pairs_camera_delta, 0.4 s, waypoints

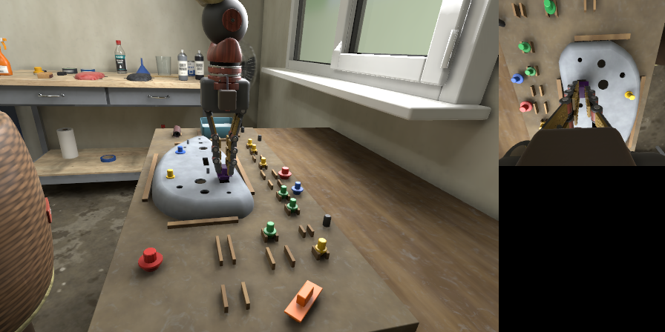R -56 -5 604, -4 92 39, -97 5 -22, 11. Base. Camera 326, 5 -92 -39

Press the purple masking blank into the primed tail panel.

position x=+1 y=+4 z=-3 rotation rx=+0.0 ry=-0.5 rz=-0.2 grip=-11
